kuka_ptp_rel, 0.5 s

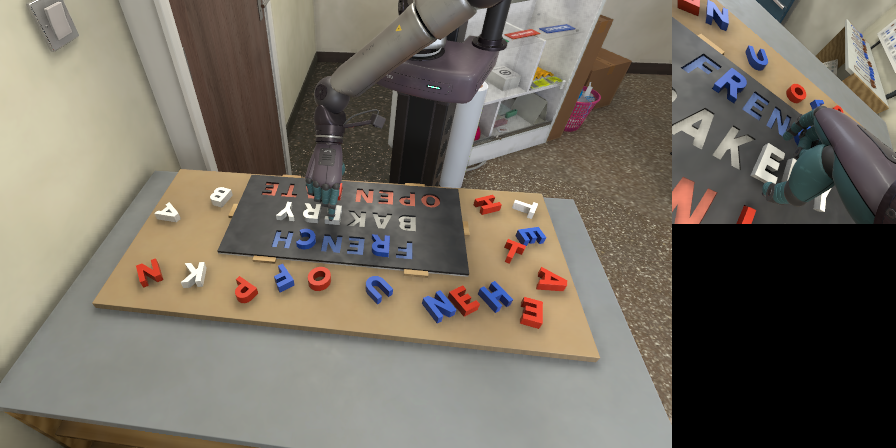R joints -36 66 -54 120 -53 -60 58, 494 -2 71, 0 0 -100, 93 38 0, 41, tips 15 8 124, 15 85 126, 7 43 74, -10 41 65, -21 39 59. Torso joints 777. Base. Camera 1062 348 682, -60 -36 -71, -50 86 -2

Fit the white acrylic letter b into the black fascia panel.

PTP_REL {A1 0.31, A2 0.10, A3 0.02, A4 -0.09, A5 -0.08, A6 -0.23, A7 -0.08}
GRIP(41.5)
SET_base({forward 18.0, left -79.3, turn_left 0.00})
